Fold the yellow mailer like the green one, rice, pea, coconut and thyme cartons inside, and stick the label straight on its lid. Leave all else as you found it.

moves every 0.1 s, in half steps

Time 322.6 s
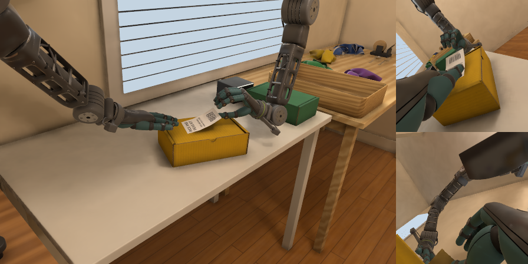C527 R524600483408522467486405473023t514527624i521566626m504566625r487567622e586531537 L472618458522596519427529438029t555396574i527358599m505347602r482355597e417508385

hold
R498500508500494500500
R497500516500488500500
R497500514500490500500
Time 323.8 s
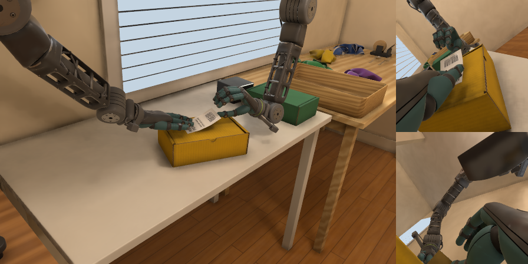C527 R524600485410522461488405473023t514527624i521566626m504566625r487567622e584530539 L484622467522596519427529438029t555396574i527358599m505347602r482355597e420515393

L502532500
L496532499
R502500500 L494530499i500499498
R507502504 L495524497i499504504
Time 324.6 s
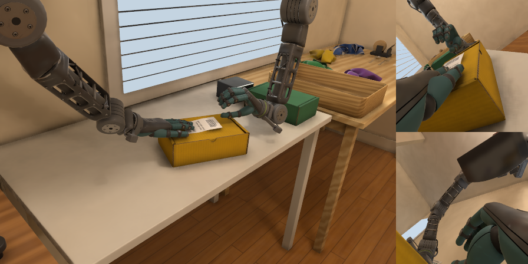C527 R528601486410522461488405473023t514527624i521566626m504566625r487567622e585530538 L484627467525594522427533440033t555396574i527354593m505342596r482351593e425520393

R517506508 Li499502502m499506508r500507508
R511504504 Li499502502
Li499503503m499507508r500508509
Li499503504m499507509
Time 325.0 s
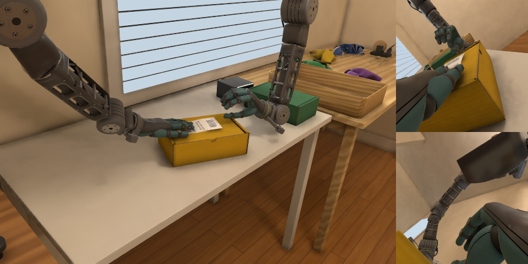C527 R530602487410522461488405473023t514527624i521566626m504566625r487567622e585530538 L484627467525594522427533440032t555396574i527355593m505342597r482352593e425520393

Li499504505m499508509
Lm499509510r499508509
Li500504505r499509510
R507478504t501488500i500512500m500512501r500511500e511484525 L497514495492498507500i500505506m499511511
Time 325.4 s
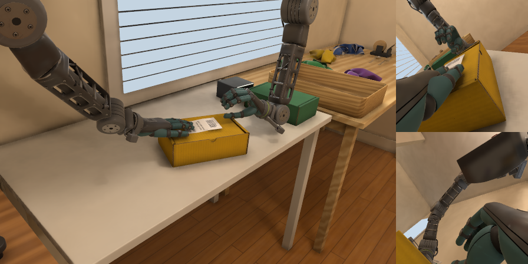C527 R530602487410522461488404473024t514527625i521567626m504566625r487567622e585530538 L484626467525594522427534440031t555396574i527355594m504343598r482353594e425520393

R521444509t501481500i500519500m500517501r500516500 L497514493492494507500m499511512r500509510
R533420515m500517500 L500516492492492509500i500505506m499511511r500510511
R542412515r500510500 L498516489490490508500i499505506r500510511
R532430513 L498516489i499505506r500511511
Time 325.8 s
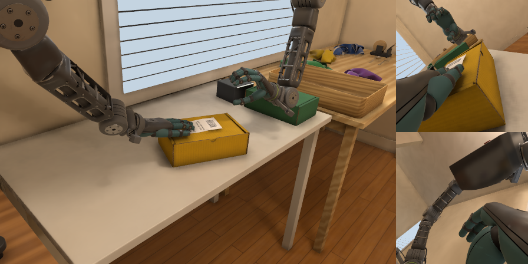C527 R537585490411523462487405473061t515509625i521585626m504585625r487584622e595519549 L485626466524594524430534437030t555396574i527357596m505345599r482354596e427520390

R517466506 Li499505506m499511511r500511511
R502492498 L494518490490496508500i500505506
Lm499511511
R500500500 Li500504505r501511511
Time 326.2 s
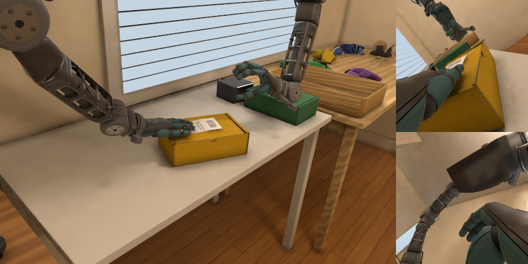C527 R538583490410522462488405473062t515508624i521585626m504585625r487586622e597516552 L485626466524594524431534436029t555396574i526357597m504346600r482355597e427521389

L491510494490500508500m499511511
L493496496490504508500
L498484502490506508500m499511512
L507478506492506507500i500503503m499511511
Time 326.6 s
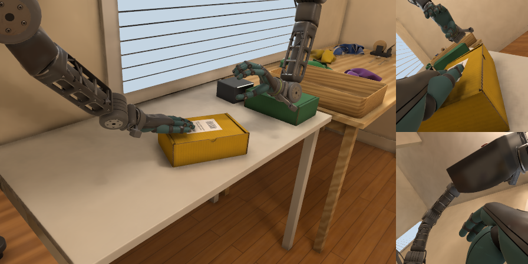C527 R538583491410522462488405473062t515508624i521585626m504585625r487586622e597516552 L485623467523595522428532438024t555396574i526361602m504352608r482361604e424518391

L522484511493504505500i500498498m500508507r501506506
L542498515495502503500i500496495m500502502r501502502
L542514515m501500500r501499499
L523524507m501500500r501497497
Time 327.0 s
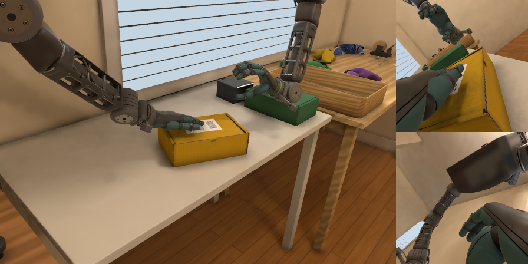C527 R538583491410522462488405473062t515508624i521585626m504585625r487586622e597516552 L492622470523595520427531439026t555396574i526357598m503353608r483362605e423519397

L502530500m501499499r501498498
L498536498r500499499
L502524498m500502502r499500500
L506500499m500503504
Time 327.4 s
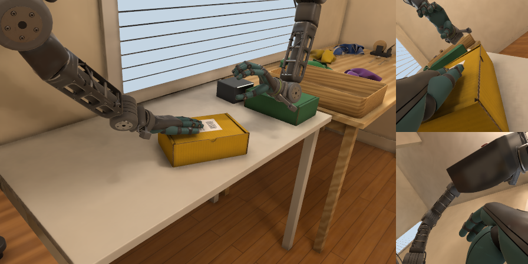C527 R537583490410522461488404473062t515508624i521585626m504585625r487586622e597516552 L491625469524594522428533439029t555396574i526356596m504346601r483355597e427522395

L514484503m500504506
L525478509r499502503
L538482514r499500500
L548496516m500498498r500498498
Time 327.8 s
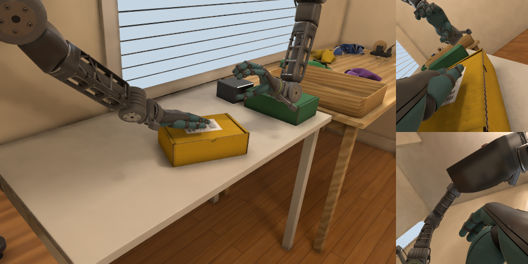C527 R538583491410522462488405473062t515508624i521585626m504585625r487586622e597516552 L497622472522596520427530438027t555396574i526357597m504350606r482357600e424520399

L542510513m500497496r500498497
L521522507m500498497
L500528500m500500499
L495530497m500499498
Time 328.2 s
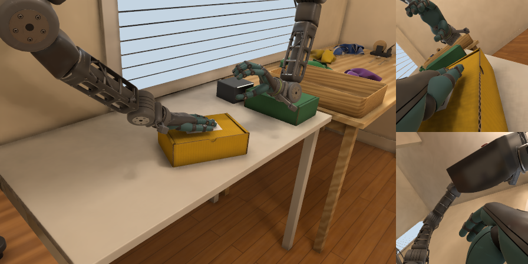C527 R537583490410522462488404473062t515508624i521585626m504585625r487586622e597515552 L501625473523595520427531439030t555396574i526356596m505345600r482354596e427524402

L497528497
L497522495m500504505
Lm499505505r500502503
Lm499505505
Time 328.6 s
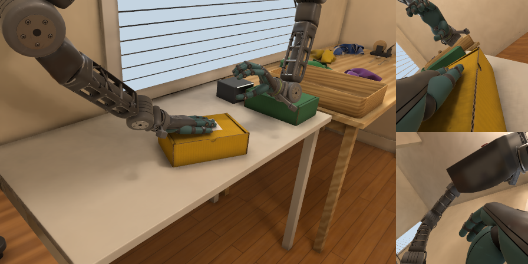C527 R537583491410522462488404473062t515508624i521585626m504585625r487586622e597516552 L501626473525594522428533439032t555396574i526355594m505343598r482352593e430526399

Li501503504m499506506r500504505
L491496494m499507506r500505506
L482464490i501504505r500505506
L459448483m499505504r500505506
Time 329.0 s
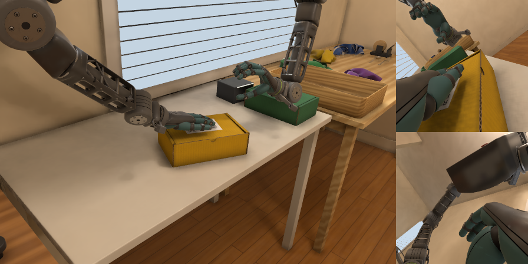C527 R538583491410522462488405473062t515508624i521585626m504585625r487586622e597516552 L499621472523595521427531439027t555396574i527358598m504350604r482356599e426523399

L434452473i499500500m500500499r500501501
L419464466i499499498m501499500r500499498
L415468465r500498497
L413470467i500499499e474448451
